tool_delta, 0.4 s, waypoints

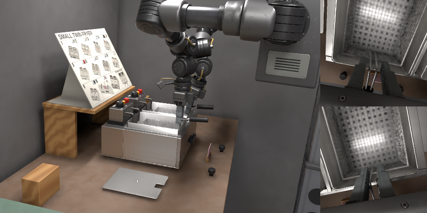R 150 438 1416, -23 97 7, 28 -1 96, 15. L 101 421 1246, -1 100 2, 26 -1 96, 26. Base. Camera 1378, 2 29 96, 100 -6 0

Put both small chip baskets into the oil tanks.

R499498502501501500485 L503490439501500500497 B500500500
